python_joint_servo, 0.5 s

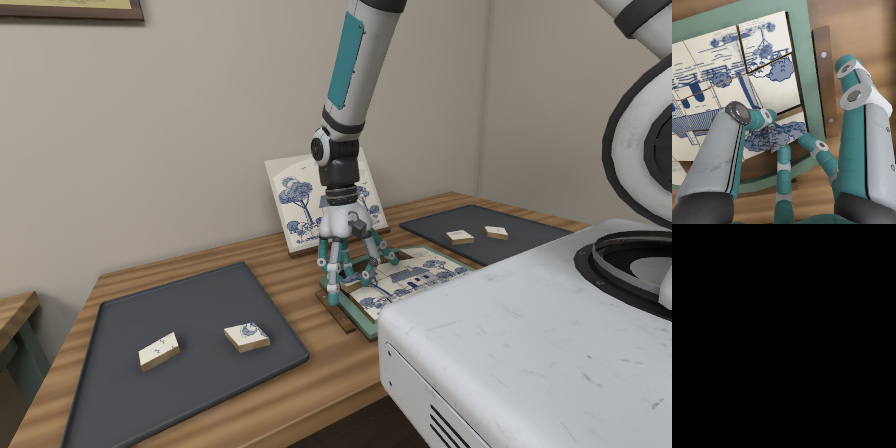R joints -9 29 118 3 41 -16, 476 74 33, -15 1 -99, 91 39 -13, 37, tips 0 -27 146, 90 -29 145, 15 21 146, -16 21 146, -99 -32 140. Torso joints 692. Base. Camera -8 317 341, 86 -38 -34, -43 -90 -9
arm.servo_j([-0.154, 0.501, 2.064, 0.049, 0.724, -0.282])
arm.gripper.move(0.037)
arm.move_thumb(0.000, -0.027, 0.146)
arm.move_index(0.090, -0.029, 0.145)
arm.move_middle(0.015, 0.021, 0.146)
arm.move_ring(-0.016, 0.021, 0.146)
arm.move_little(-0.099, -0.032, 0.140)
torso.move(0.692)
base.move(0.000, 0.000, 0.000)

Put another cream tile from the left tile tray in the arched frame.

arm.servo_j([-0.155, 0.492, 2.078, 0.049, 0.717, -0.282])
arm.gripper.move(0.022)
arm.move_thumb(0.000, -0.025, 0.146)
arm.move_index(0.089, -0.029, 0.145)
arm.move_middle(0.015, 0.020, 0.146)
arm.move_ring(-0.015, 0.020, 0.146)
arm.move_little(-0.100, -0.032, 0.140)
